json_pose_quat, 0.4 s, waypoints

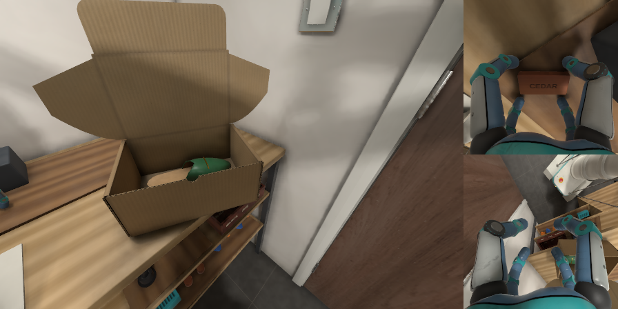R 348 -156 1125, 0 0 -100, 0 100 0, 52, tips 0 -33 123, 33 0 123, 0 33 123, -33 0 123. L 123 642 822, 0 0 -100, 15 99 0, 81, tips 0 47 124, 47 0 124, 0 -47 124, -47 0 124. Base. Head 24 36. Camera 156 36 1153, 74 33 -59, 41 -91 0
{"right": {"position": [0.348, -0.156, 1.125], "rotation": [0.000, -0.001, -1.000, 0.000], "gripper": 0.052, "thumb": [0.000, -0.033, 0.123], "index": [0.033, 0.000, 0.123], "middle": [0.000, 0.033, 0.123], "ring": [-0.033, 0.000, 0.123]}, "left": {"position": [0.123, 0.642, 0.822], "rotation": [0.001, 0.077, 0.997, -0.001], "gripper": 0.081, "thumb": [0.000, 0.047, 0.124], "index": [0.047, 0.000, 0.124], "middle": [0.000, -0.047, 0.124], "ring": [-0.047, 0.000, 0.124]}, "base": [0.000, 0.000, 0.000], "head": [0.418, 0.628]}

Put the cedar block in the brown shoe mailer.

{"left": {"position": [0.124, 0.642, 0.822], "gripper": 0.069, "thumb": [0.000, 0.041, 0.124], "index": [0.040, 0.000, 0.124], "middle": [0.000, -0.040, 0.124], "ring": [-0.040, 0.000, 0.124]}}
